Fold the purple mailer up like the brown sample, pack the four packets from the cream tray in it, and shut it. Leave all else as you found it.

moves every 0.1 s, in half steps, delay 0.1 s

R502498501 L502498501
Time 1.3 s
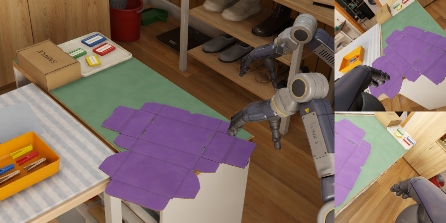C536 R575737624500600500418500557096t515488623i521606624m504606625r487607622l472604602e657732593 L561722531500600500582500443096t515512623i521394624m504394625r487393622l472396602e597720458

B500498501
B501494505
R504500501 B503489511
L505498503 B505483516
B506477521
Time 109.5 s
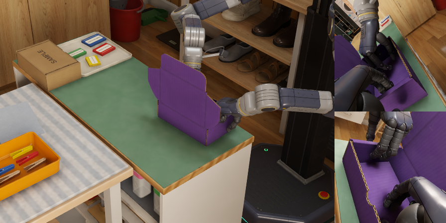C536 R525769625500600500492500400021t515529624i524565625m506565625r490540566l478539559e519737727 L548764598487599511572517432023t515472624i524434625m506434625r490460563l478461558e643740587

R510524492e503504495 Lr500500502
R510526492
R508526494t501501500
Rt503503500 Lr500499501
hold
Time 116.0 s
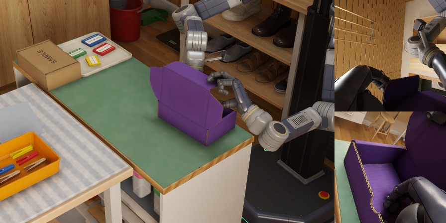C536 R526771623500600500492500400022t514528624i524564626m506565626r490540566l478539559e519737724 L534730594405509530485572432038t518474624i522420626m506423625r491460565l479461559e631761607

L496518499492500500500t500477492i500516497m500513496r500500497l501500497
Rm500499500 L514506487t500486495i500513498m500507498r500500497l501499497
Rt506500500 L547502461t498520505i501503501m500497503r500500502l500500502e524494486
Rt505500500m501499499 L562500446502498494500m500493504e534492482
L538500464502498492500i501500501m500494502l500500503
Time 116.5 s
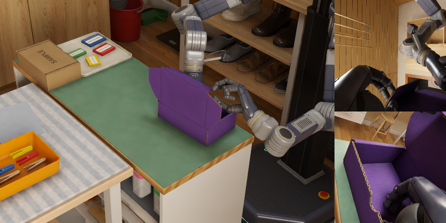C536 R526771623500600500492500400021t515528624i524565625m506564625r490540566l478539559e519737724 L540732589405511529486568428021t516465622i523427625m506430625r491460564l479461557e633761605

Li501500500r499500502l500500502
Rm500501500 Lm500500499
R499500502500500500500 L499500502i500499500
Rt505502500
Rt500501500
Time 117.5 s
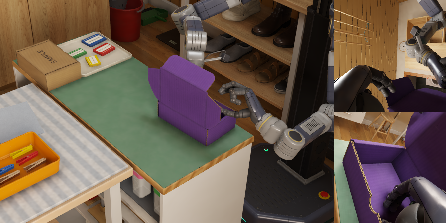C536 R526771623500600500492500400021t516529624i524565625m507565625r490540566l478539559e519737724 L543733586405514528489570429037t515479625i524427626m506427625r490460566l479461560e636760604

R507528506 L529496475506494477500
L530498471507492473500
Rt500498501 L525502469508492471500
L520504472508494471500
Rt501498501 L517504473508494469500
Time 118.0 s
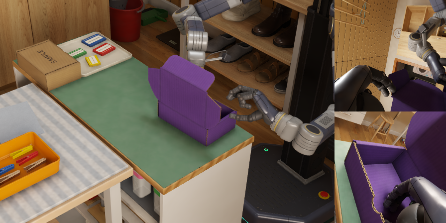C536 R527771623500600499491499400020t513530624i524565625m507565625r490540566l478539559e519738725 L551733578409535524511574434037t515479625i524427626m506427625r490460566l479461560e642758601

L513506474509492467500e522480479
Rt502498501 L511508474508492469500e521476476
Rt502497501 L509510471508494469500
L506514470509492467500
L503516472508492469500
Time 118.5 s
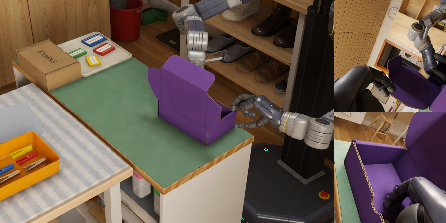C536 R527771623500600499492499400020t513530624i524565625m507565625r490540566l478539559e519738725 L555736570422559522538572441037t515479625i524427626m506427625r490460566l479461560e646752595

Rt503497502 L501518473508492469500
L497518472509492467500
L492522473508494469500
Rt504496502 L491524473508494469500
L488526474509492467500
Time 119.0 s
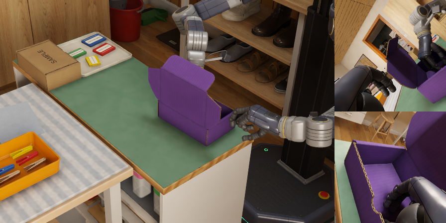C536 R527771623500600500492500400020t514530624i524565625m507565625r490540566l478539559e519737724 L555743562442578523562561450037t515479625i524427626m506427625r490460566l479461560e646744589

Rt504495501 L483526477508492469500
L486520484506494479500
hold
Rt504495501
hold
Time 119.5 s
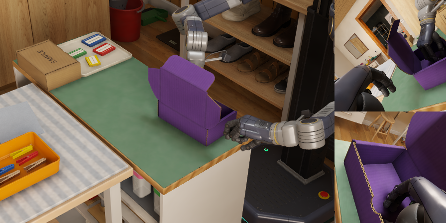C536 R526771623500600500492500400020t514530624i524564625m507565625r490540566l478539559e519737724 L553748558457586525575550457037t515479625i524427626m506427625r490460566l479461560e641737585

hold
hold
Rt505495502
L498500501
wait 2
Rt505494502
Lt508496500i500494500m500498501
Lt533481496i501477499m500485503r501503507l500500502
Rt505493502 L499500502t550460483i502453489m500462502r498485540l499498521
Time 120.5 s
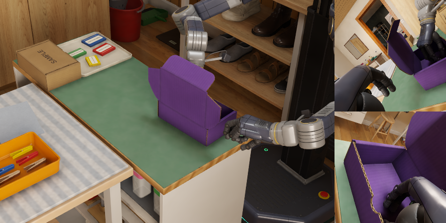C536 R526771623500600500492500400020t515530624i524565625m507565625r490540566l478539559e519737724 L553748558456586525575550457038t520478625i524423626m506425626r490460567l479461560e641737585

Lt544443466i502445478m499433484r493438552l491470543
Lt514437456i501458477m498443480r493403527l481427530
Lt491453464i500480486r495410491l482421504
Rt505493501 Lt490478482i500492493l487447483
Lt491493497i501500500m500502501l497482486
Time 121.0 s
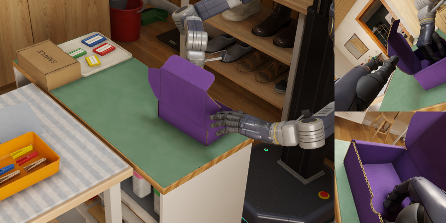C536 R526771623500600500492500400020t515530625i524565625m507565625r490540566l478539559e519737724 L553748558456586525575550457028t563401577i526362603m505354610r483364606l460388595e641737585

Rt505492501 Lt497505508i502507506m500530516r501512509l500500499
Lt489512515i502520515m500585507r504565521l505531516
Lt481518516i502524516m501600464r507601490l514572505
Lt476515510m501570439r506585447l518577470
Lt483511504i501510505l510550454
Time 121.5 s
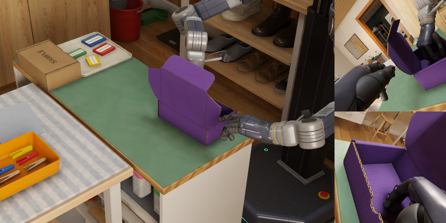C536 R526771623500600500492499400021t515529624i524564625m507565625r490540566l478539559e519737724 L553748558456586525575550457000t545413592i529382617m505453600r488443609l471433602e641737585

Lt491505501i500505503l506514465
Lt498503500m500499494l503500489
Rt506493502 Lt500502501r500499496l502499495
L486506515t501502500l501499496e498500499
L467516531l500499497
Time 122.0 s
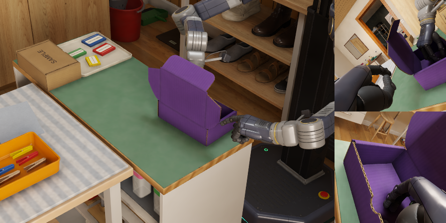C536 R526771623500600499492499400021t515529624i524564625m507565625r490540566l478539559e519737725 L552748558456586525575550457000t533421594i529390622m505460564r490462560l478463557e641737585

L471514540t500501500r500500499
L489508541
L509504537
L522502535
L525502531500502500500
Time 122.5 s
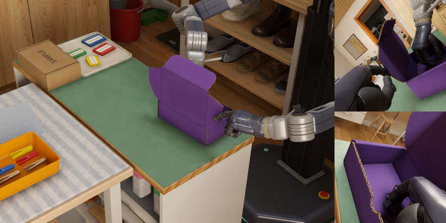C536 R526771623500600500492500400021t515529624i524564625m507565625r490540566l478539559e519737725 L549751569456586525575550457000t533422594i528390622m505459564r490462559l478463555e643742589

L521502532i501499499
L513502537500500500500e524520512
Rt506493502i499501500 L506502541500498500500i502499499
Rt506493503 L498502547500496500500i503498499
L491502549500490500500i504497499
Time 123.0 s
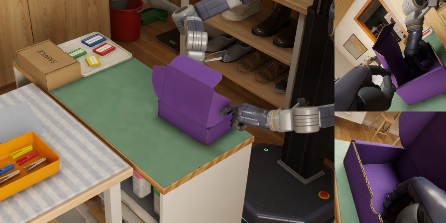C536 R526771623499600500492500400021t515529624i523564625m507565625r490540566l478539559e519738724 L554751578456586524576550458000t533422594i526393622m505459563r490462559l478463555e650749593

Ri500501500 L487502548501480498500
Ri501500500 L484500545500472500500i505497499
Rt505492501 L481498541500468500500i504496498
L481496534500464500500e515524529
L480496530500464500500
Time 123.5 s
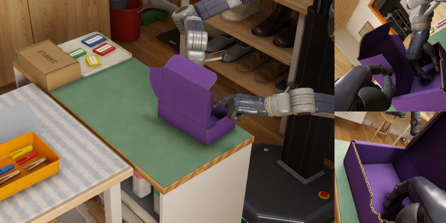C536 R526771623499600500492500400020t515530625i524565625m507565625r490540566l478539559e519737724 L550751589452587513584550478000t533422594i530391621m505459563r490462559l478463555e654758601

L479496526500466500500i501497499
Rt505492501 L478498521500464500500i500497499
L477498519498464499500
L476498514498466499500i499497499
L474498512500466500500
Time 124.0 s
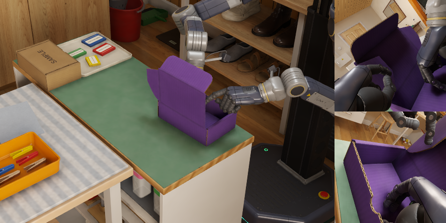C536 R526771623499600500492500400021t515529624i524565625m507565625r490540566l478539559e519737724 L544750594450587496586550507000t533422594i530390621m505459563r490462559l478463555e654764608

Ri500499500 L470500505500464500500
L466502497500466500500i499498500
L474502495500476500500
hold
Rt505492502
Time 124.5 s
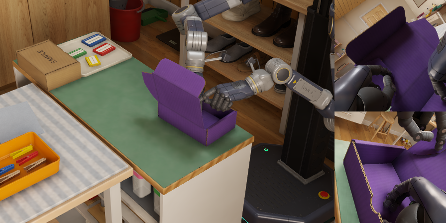C536 R526771623500600500492500400021t515529624i524565625m507565625r490540566l478539559e519737724 L537750595453587483581550530000t533422594i529390622m505459563r490462559l478463555e645766611

Ri499499500 Li499496498
L512500509501502498500
L529498524502506494500e518500501
L538498535503508490500i499499499
L539498541503506488500
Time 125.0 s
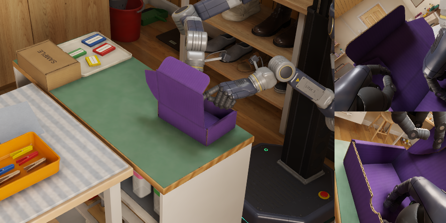C536 R526771623500600500492500400021t515529624i523564625m507565625r490540566l478539559e519737724 L541750598455588485583548528000t533422594i528387620m505459563r490462559l478463555e646767612

R501508504 L532500543506502483500i500501500
R496480501 L524498541508500475500i501501501
R491456502496498499500 L516496541510502470500i501502501
R490444508494492500500t497503499i501500500 L507496545510502468500
R490448514490484499500t495506499e489484520 L496502538509502465500
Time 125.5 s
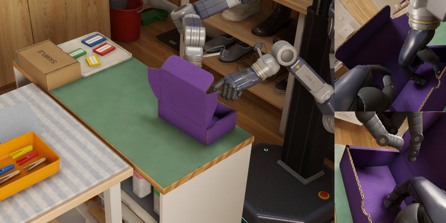C536 R525765623500600499493499400028t520522626i523564625m507565625r490540566l478539559e518736724 L549750609474596492592527529000t533422594i529389621m505459563r490462559l478463555e642762606

R489456520486476498500t496506499 L487510528509504465500
R481462526484470498500t498504499 L479522515511508466500
R480464530484470498500 L476538504509512467500
R477468533485470496500 L479550494507514473500
R474472537485470496500 L487556488505516481500e497494497
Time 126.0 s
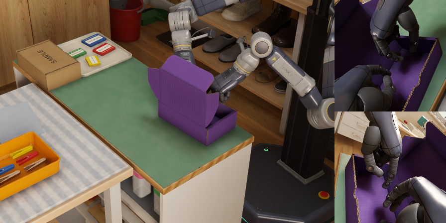C536 R520754629504599486518486403021t515529624i524564625m507565625r490540566l478539559e517735732 L545757614506600501597494523000t533422594i529390621m505459563r490462559l478463555e626751598

R467478539482472497500 L491556485502518486500
R460482541482476497500 L494552484501516490500
R443486545483480494500 L499544489502512494500
R423488548484486492500e498496514 L505536497
R414492544483490494500e494488507 L508528500
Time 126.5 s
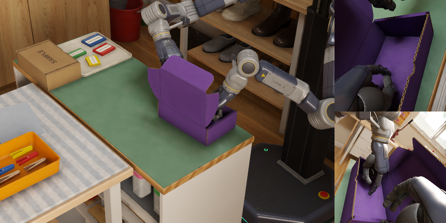C536 R507748639513595472538469413021t515529624i524564625m507565625r490540566l478539559e518738738 L543770611517599502598483509000t533422594i529390621m505459563r490462559l478463555e627751598

R410496536483490494500 L514530504
R406500519485498494500 L512530503i500502501
R406504503489508495500
R411506491491512496500
R416506482491510496500 Ll500500499
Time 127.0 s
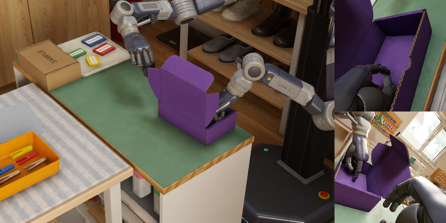C536 R483747645519589458537454419021t515529624i524564625m507565625r490540566l478539559e516733735 L545772611512599502599488509000t533422594i529386619m505459563r490462559l478463555e631755600

R432506482492508498500 Li500506503
R464504488498506499500
Li500507503
Li500508503
hold
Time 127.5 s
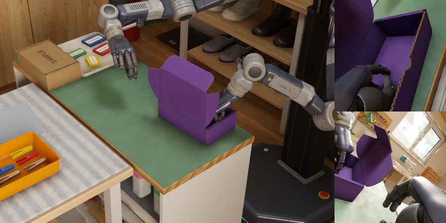C536 R471748642519587453532450420021t515529624i524564625m507565625r490540566l478539559e514724725 L544772611511599502599489509000t533422594i529386620m505459563r490462559l478463554e632755600

Li500509503
hold
Li500510504
Li500511504l500500501
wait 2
R501500498t502501500i500503500 Li500512504
Rt522508499i501518501m500510503r500499503l500500501
Rt543528488i502546495m500539505r499505528l500499510 Li499513504
Rt548546472i503567479m499569492r495541553l494515537
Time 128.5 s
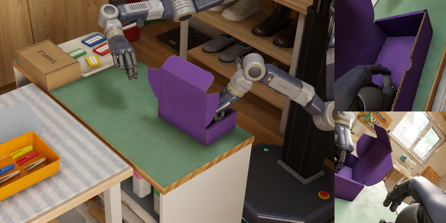C536 R471748642518587454532450419023t521530625i524569626m507567626r490540567l478539559e514725725 L544771611511599502599489510000t533422594i529388620m505459563r490462559l478463555e631755600

Rt528557459i501558472m498568481r490586540l484556541 Li499514504
Rt500551459i500530480m497544478r489594506l479578517 Li499514504
Rt486532474i499509491m498519486r499562483l486563493
Rt492511491i500501499m499506494l495531484 Li499515504
Rt500496505i501495505m500484511r503500500l499510492 Li499515505
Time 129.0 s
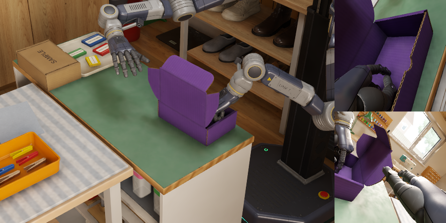C536 R471748642518587454532450419028t562600576i526639601m504647609r480634608l460610596e514725725 L544771611510599502599489510000t533422594i529388620m505459563r490462559l478463555e631755600

Rt496488514i502488511m500430517r503458517l501488508 Li499516505
Rt485484517i502476517m501397484r506410499l510447514
Rt475484513i502480513m501416447r507409460l518421486
Rt480488506m501461441r505445439l516437458 Li499517505
Rt488493501i500492504r502485459l512472456
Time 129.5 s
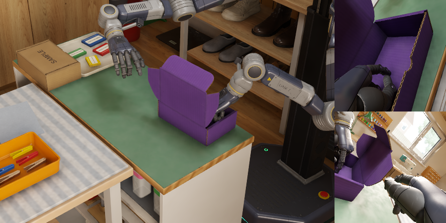C536 R471748642518587454532450419000t546586593i529618617m505546598r488551604l467565602e514725725 L544771611510599502599489510000t533422594i529388621m505459563r490462559l478463555e631755600

Rt496497501
Rt499497501i500496502m500500497r500501494 Li498518505
R508504492l500501495
R525512475r500500498
R537518468t500499500r500500499l500500498e510530511 Li498518505
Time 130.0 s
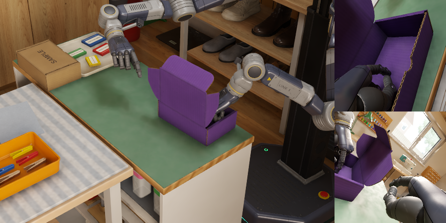C536 R472748641518587454532450419000t534579595i529610621m505540564r490538560l478537557e514725725 L544771611510599502599490510000t533422594i529389621m505459563r490462559l478463555e631755600

R542512482t499500500l500500499 Li499519505
R539504502498500499500
R535502517 Li498519505
R531502523
R534502521 Li498520505
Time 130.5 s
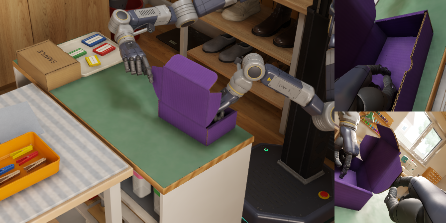C536 R482751639518586453531450420000t533578595i529610622m505540564r490538559l478538554e517735732 L544771611510599502599490510000t533422594i529389621m505459563r490462559l478463555e631756600

R535502517
R539502510
R541502500
R543502493
R541502484500500500500i504503499e510512509 Li498520505
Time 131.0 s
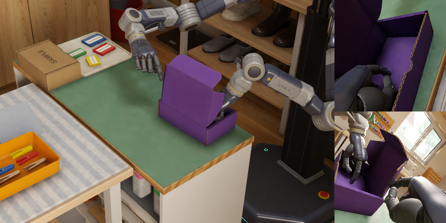C536 R491751643518586453531449419000t533578595i526608622m505540564r490538559l478538554e521743740 L544771611510599502599490510000t533422594i529390621m505459563r490462559l478463555e631756600

R539500477500506500500i505503498
R538498475502514501500i505503498
R533498476502524501500
R528498478500530500500
R524498477500532500500i501502499 Li499521505
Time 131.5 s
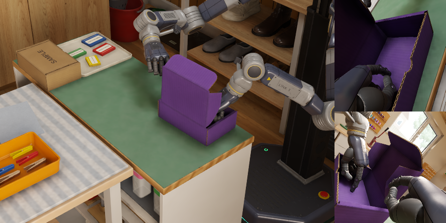C536 R500751638512587452521450416000t533578595i530609621m505540564r490538559l478538554e525748743 L544771611510599502599490510000t533422594i529390621m505459563r490462559l478463555e631755600

R520498478500534500500
R520498478500536500500i500502499
R518498478500536500500i499502500e507508504
R513498474500534500500
R508500471500534500500
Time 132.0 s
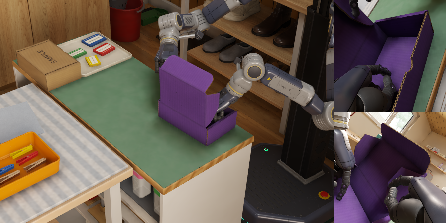C536 R505751632496587450493450414000t533578595i530608621m505540564r490538559l478538554e529753746 L544771611510599502599490510000t533422594i529390621m505459563r490462559l478463555e631755600

R503500466500534500500i500504499
R498500468499528502500
R498500483500516500500i499505498 Li498522506
hold
hold
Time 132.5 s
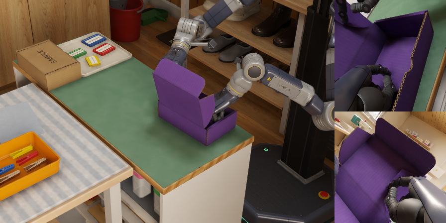C536 R506750625484586452471449419000t533578595i529609622m505540564r490538559l478538554e531756739 L544771611510599502599490510000t533422594i529390621m505459563r490462559l478463555e631755600

R502500507502498501500 Li498521505
R515500521506494500500 Li498522505
R528500534509492498500e498498524
R537500539511494497500e498498524
R541498542516496496500e497494518 L511516505500500484500i498520505
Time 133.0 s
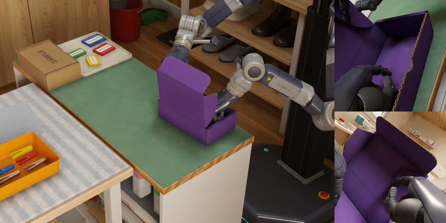C536 R509750630486588454473452416000t533578595i528613620m505540564r490538559l478538554e531756742 L544771611510599502599490510000t533422594i529390622m505459563r490462559l478463555e631755600

R545496551520494495500i500500501e491488518 L510494509500496485500
R538494561525492492500i500498501e484478523 L511470513499494489500
R521490572529492491500i500497501e475466525 L512450516499492496500i498513502
R497486574529498493500e471460523 L518436517499492502500i501491498
R472486569525510492500i500499500e474462522 L536434513497492512500i502483496
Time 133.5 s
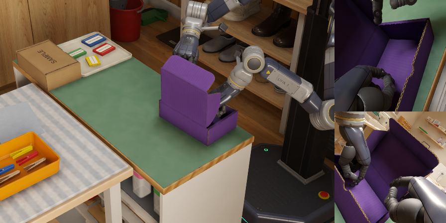C536 R519749645493596472476471407000t533578595i528611621m505540564r490538559l478538554e528752748 L545765613513599502598487514000t533422594i527409627m505459563r490462559l478463555e628752598

R447486567523518491500 L554438506495496519500i502483495
R435486568520518493500 L570452493496500522500i501491497
R441488559516516494500 L575470482497508520500i500496498
R469492533 L570484469499520512500
L565494455500530506500
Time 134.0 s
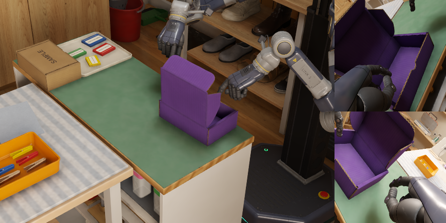C536 R506746664498600492462492408000t533578595i528610621m505540564r490538559l478538554e523743755 L560751612496600499599504515000t533422594i529391622m505459563r490462559l478463555e639756599

R500500500 L559500449501534504500e561510512
L550500449499534502500e547498502
L542498449499532496500e528484487
L535498451498532491500
L531500454497532489500
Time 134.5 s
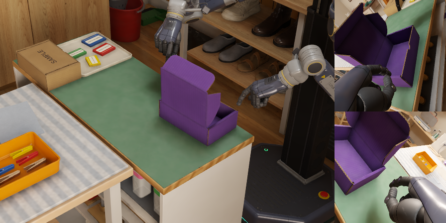C536 R504746665498600493461492408000t533578595i528610621m505540564r490538559l478538554e523743755 L575750599493600501599507485000t533422594i529390621m505459563r490462559l478463555e654757601

L526502455497532489500e517458465
L524504457496532491500e524450463
L520504464498526493500e518458472
L510502484499514496500e506476485
L503500497
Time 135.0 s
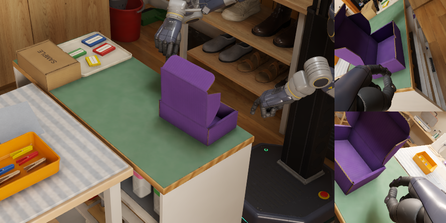C536 R504746665498600493462492408000t533578595i528610621m505540564r490538559l478538554e523743755 L582751587502600499590498457000t533422594i529390621m505459563r490462559l478463555e659747592

hold
hold
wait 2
L503500503
R501498502
hold
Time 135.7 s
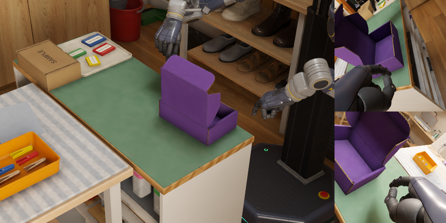C536 R504746665498600493462492408000t533578595i528610621m505540564r490538559l478538554e523743755 L582751586503600499589497455000t533422594i529390621m505459563r490462559l478463555e659746592

hold
R501500502
Rt500496505i500499501m500500502
Rt498478521i498498502m500500520r500500501
Rt492450530i497497502m500519548r500500502l501500501
Rt488427524i496496502m500549556r500501505l501500502
Rt486433510m501560540l501501504
